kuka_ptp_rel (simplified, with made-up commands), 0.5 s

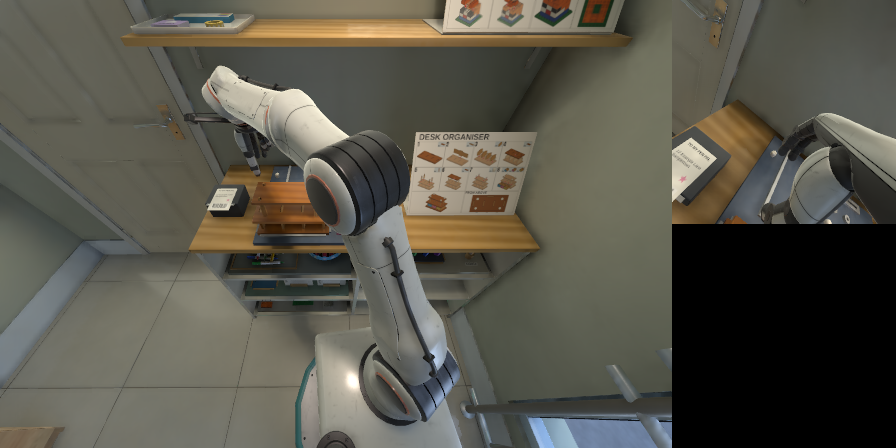R joints -32 26 73 -41 62 26, 703 333 201, -2 -1 -100, 100 -2 -1, 83, tips 21 16 177, 34 118 178, 9 122 178, -14 57 94, -30 55 85. Torso joints 393. Base. Camera 18 148 655, 64 -8 -77, -12 -99 0

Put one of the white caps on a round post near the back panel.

PTP_REL {A1 5.83, A2 15.98, A3 -20.02, A4 6.38, A5 0.68, A6 -12.85}
GRIP(43.6)
SET_thumb({thumb_x 0.0, thumb_y 14.0, thumb_z 0.0})
SET_index({index_x 0.1, index_y -19.8, index_z 0.1})
SET_middle({middle_x 0.0, middle_y -19.9, middle_z 0.1})
